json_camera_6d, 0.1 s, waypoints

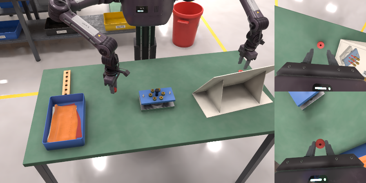R -130 -13 1277, 2 70 72, -29 69 -66, 31. L 671 -171 1464, 1 70 72, 31 68 -67, 46. Base. Camera 1872, -1 -70 -72
{"right": {"position": [-0.130, -0.013, 1.277], "rotation": [0.957, 0.196, -0.213, -0.289, 0.691, -0.663], "gripper": 0.031}, "left": {"position": [0.671, -0.171, 1.464], "rotation": [0.951, -0.228, 0.207, 0.308, 0.680, -0.666], "gripper": 0.046}, "base": [0.000, 0.000, 0.000]}

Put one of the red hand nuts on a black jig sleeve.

{"right": {"position": [-0.100, -0.020, 1.262], "rotation": [1.000, -0.009, -0.019, -0.007, 0.716, -0.698], "gripper": 0.000}, "left": {"position": [0.670, -0.171, 1.463], "rotation": [0.951, -0.229, 0.206, 0.308, 0.680, -0.666], "gripper": 0.046}, "base": [0.000, 0.000, 0.000]}
